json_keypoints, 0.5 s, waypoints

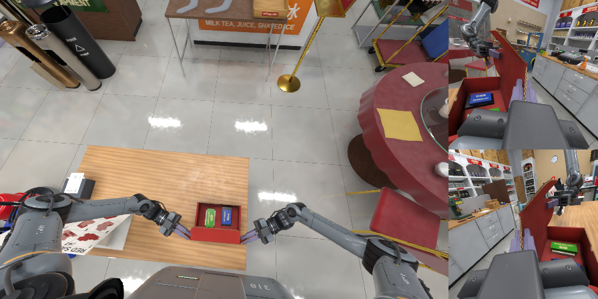R 98 -94 986, -48 88 0, 88 48 0, 7. L 90 157 986, -41 -91 0, -91 41 0, 7. Base. Head 6 69. Camera 216 6 1769, 36 4 -93, 10 -100 0
{"right": {"points": [154.6, -199.8, 986.3, 85.9, -100.6, 986.3, 109.3, -87.9, 986.3]}, "left": {"points": [139.8, 266.1, 985.9, 78.2, 162.3, 985.6, 102.4, 151.3, 985.7]}, "base": [0.0, 0.0, 0.000], "head": [0.099, 1.200]}

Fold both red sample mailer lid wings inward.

{"right": {"points": [146.9, -202.7, 986.2, 56.8, -112.2, 986.5, 136.1, -75.5, 986.4]}, "left": {"points": [131.8, 268.4, 985.9, 59.1, 167.8, 985.6, 118.5, 144.9, 985.9]}, "base": [-0.1, 0.0, 0.000]}
